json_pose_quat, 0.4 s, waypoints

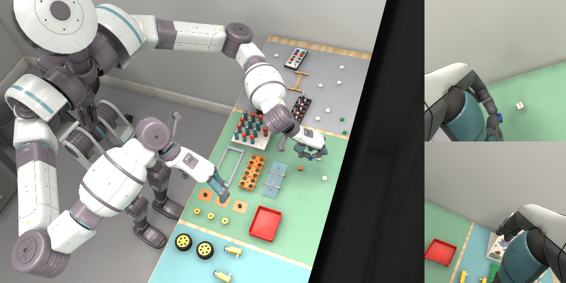R 629 -121 409, 0 0 -100, 100 0 0, 119, tips 21 -14 152, 30 130 154, 6 130 155. L 794 295 106, 1 1 -100, -86 -51 -1, 0, tips 24 -48 133, 27 -69 135, 9 -55 84. Base. Camera 1128 -562 1558, -40 42 -82, 83 54 -14
{"right": {"position": [0.629, -0.121, 0.409], "rotation": [0.001, 0.707, 0.707, 0.001], "gripper": 0.119, "thumb": [0.021, -0.014, 0.152], "index": [0.030, 0.130, 0.154], "middle": [0.006, 0.130, 0.155]}, "left": {"position": [0.794, 0.295, 0.106], "rotation": [0.005, -0.869, 0.494, -0.001], "gripper": 0.000, "thumb": [0.024, -0.048, 0.133], "index": [0.027, -0.069, 0.135], "middle": [0.009, -0.055, 0.084]}, "base": [0.000, 0.000, 0.000]}

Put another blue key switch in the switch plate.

{"right": {"position": [0.628, -0.121, 0.408], "rotation": [0.002, 0.707, 0.707, 0.001]}, "left": {"position": [0.745, 0.379, 0.140], "rotation": [0.001, -0.852, 0.523, 0.002], "thumb": [0.025, -0.052, 0.131], "index": [0.028, -0.065, 0.134], "middle": [0.009, -0.055, 0.081]}}
